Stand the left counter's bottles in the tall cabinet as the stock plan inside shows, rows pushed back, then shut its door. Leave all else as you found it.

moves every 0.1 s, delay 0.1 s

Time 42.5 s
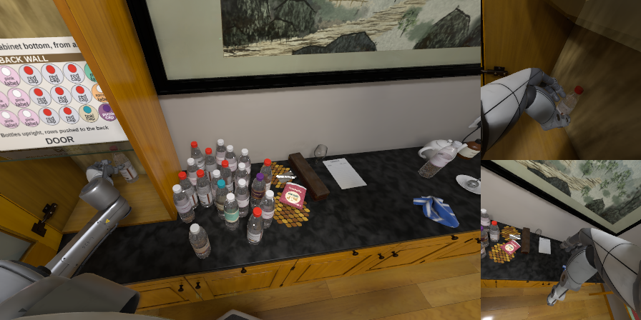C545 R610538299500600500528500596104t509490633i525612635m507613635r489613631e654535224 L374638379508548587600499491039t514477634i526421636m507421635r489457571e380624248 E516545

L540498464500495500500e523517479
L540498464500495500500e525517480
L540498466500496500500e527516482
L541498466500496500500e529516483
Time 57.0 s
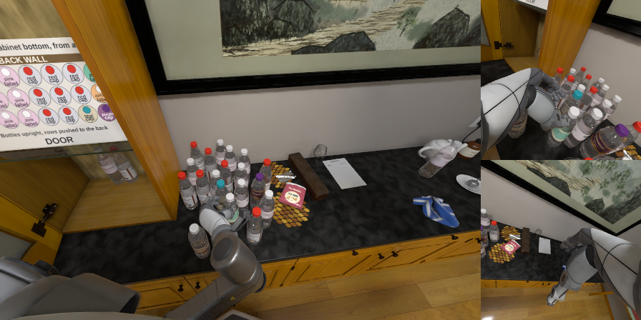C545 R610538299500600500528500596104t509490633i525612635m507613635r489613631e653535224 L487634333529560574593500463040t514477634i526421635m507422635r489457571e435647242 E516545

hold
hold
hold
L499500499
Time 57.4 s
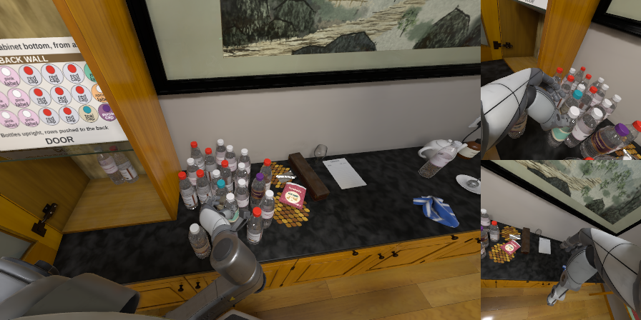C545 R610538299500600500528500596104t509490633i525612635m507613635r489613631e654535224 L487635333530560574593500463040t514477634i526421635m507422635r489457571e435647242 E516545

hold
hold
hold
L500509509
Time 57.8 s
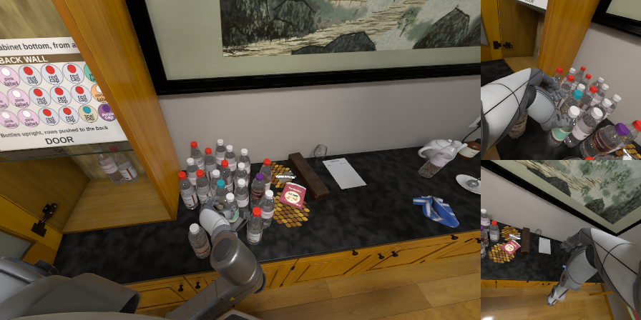C545 R610538299500600500528500596104t509490633i525612635m507613635r489613631e654535224 L487635333530560574593500462040t514477634i526421635m507422635r489457571e435647242 E516545

L503518519
L505521525
L505521525t500498500i499501500m500501500e501501517
L503517519e500501515
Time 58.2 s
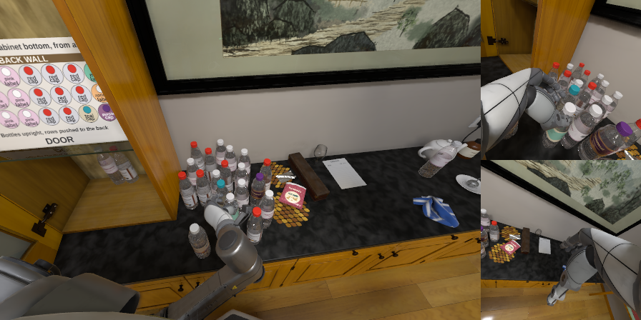C545 R610538299500600500528500596104t509490633i525612635m507613635r489613631e654535224 L489642342530560574593500463040t514477634i526421635m507422635r489457571e435647245 E516545

L501511512t501490498i499504499m499504499r500500499
L499504505t500499500i500502500m500501500r500500501
Lt500494499i500502500m500502500r500500499
L499500499t499504501i500500501m500499501r500500501
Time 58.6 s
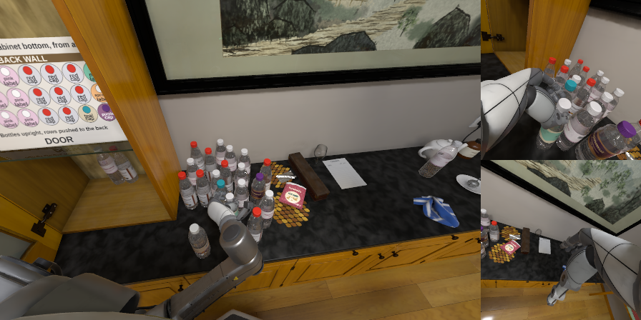C545 R610538299500600500528500596104t509490633i525612635m507613635r489613631e654535224 L490646346530560574593500463032t515473634i525424635m507424634r489457571e435648249 E516545

Li500501501m500502501
Li500504500m500505500
Li500508500m500509500
Li500506500m500505500
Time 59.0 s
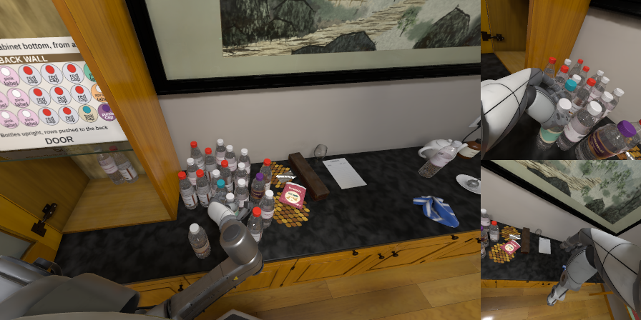C545 R610538299500600500528500596104t509490633i525612635m507613635r489613631e654535224 L490646346530560574593500462032t514475634i525426635m507427635r489457572e435648249 E516545

Li500505500m500505500
Lt500496499i500501499m500500499
Lt501489498i500504499m500503499r500500498
Lt502481495i499507497m500506497r500500497
Lt502478494i499511497m499510496r500500497
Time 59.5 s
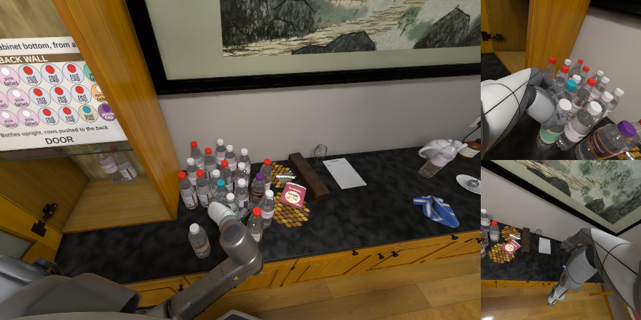C545 R610538299500600500528500596104t509490633i525612635m507613635r489613631e654535224 L490646346530560574593500462025t515473634i525430635m507432635r489457571e435648249 E516545

Lt501480494i498512496r500500497
L499497499t501480494i498513496m499511496r500500497
L499495499t501480494r500500497
L499492499t501479494m500510496r500500497
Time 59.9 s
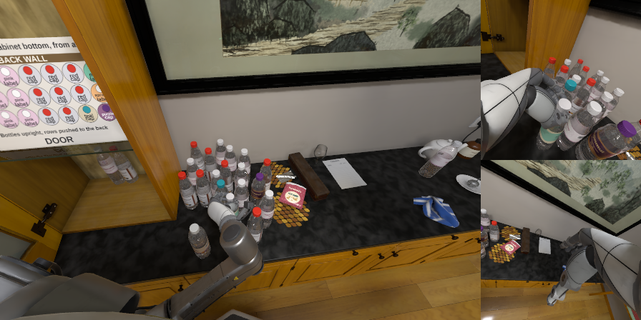C545 R610538299500600500528500596104t509490633i525612635m507613635r489613631e654535224 L490646346530560574593500462023t515471634i525431635m506433635r489457567e435648249 E516545

L498489499t501479494r500499497
L498490499t501479494i499511497r500499497
L499493498t501478494r500499497
Lt501478494
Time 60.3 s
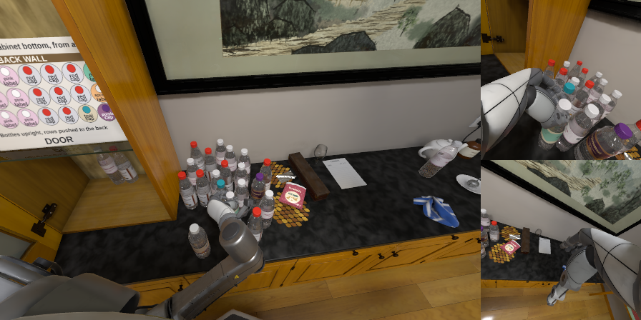C545 R610538299500600500528500596104t509490633i525612635m507613635r489613631e654535224 L490643346530560574593500462022t515471634i525432635m507434634r489456563e436648250 E516545

Lt501479493r500499498
Lt501479493
L494498496t501479494r500498499
L486498491t501479494
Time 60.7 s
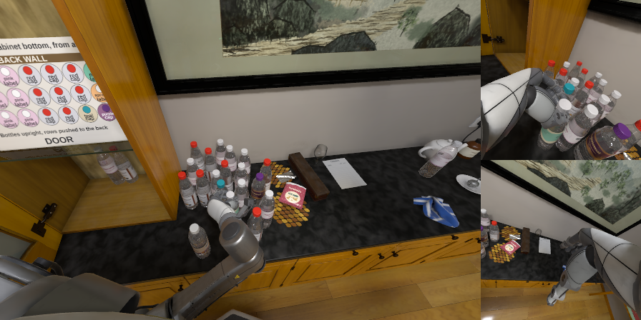C545 R610538299500600500528500596104t509490633i525612635m507613635r489613631e654535224 L490643346530560574593500462022t515471634i526431635m507434635r489455561e437648250 E516545

L476499487500501499500t501479494i498512496e476497488
L467499486t501479494e466495486
L458499487501502500500t501479494
L450499490t501479494
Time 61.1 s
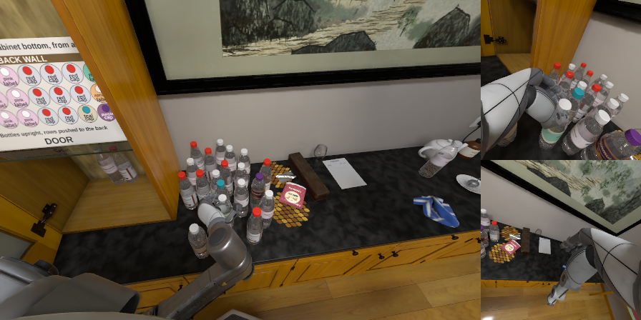C545 R610538299500600500528500596104t509490633i525612635m507613635r489613631e654535224 L481643342531560574592499462022t515471634i526431635m507434634r489453560e427646244 E516545

L446500493500501500500t501479494e449483481
L445500495500501500500t501479494e447479483
L444500497t501479494e449475482
L444499497t501479494e452471481
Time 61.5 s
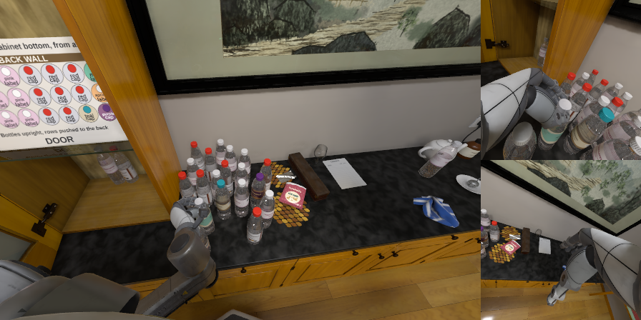C545 R610538299500600500527500596104t509490633i525612635m507613635r489613631e654535224 L460643339533560573591499459022t515471634i526432635m507434634r489453560e405639236 E516545

L444497497t501479494e454467482
L444496498t501479494e457465483
L446495502t501479494e461466486
L448493506501499500500t501479494e466467491
